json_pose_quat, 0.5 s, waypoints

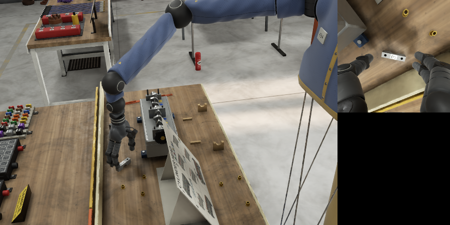R 903 -237 67, 0 -1 -100, 63 78 -1, 107, tips 0 -66 177, 15 64 178, -15 64 178. Base. Camera 873 1090 1081, -12 -84 -52, -98 17 -5
{"arm": {"position": [0.903, -0.237, 0.067], "rotation": [0.000, 0.335, 0.942, -0.003], "gripper": 0.107, "thumb": [0.000, -0.066, 0.177], "index": [0.015, 0.064, 0.178], "middle": [-0.015, 0.064, 0.178]}, "base": [0.000, 0.000, 0.000]}

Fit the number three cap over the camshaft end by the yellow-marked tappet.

{"arm": {"position": [0.903, -0.236, 0.053], "rotation": [0.001, 0.334, 0.943, -0.003], "gripper": 0.090, "thumb": [0.000, -0.055, 0.177], "index": [0.015, 0.055, 0.178], "middle": [-0.015, 0.054, 0.178]}}
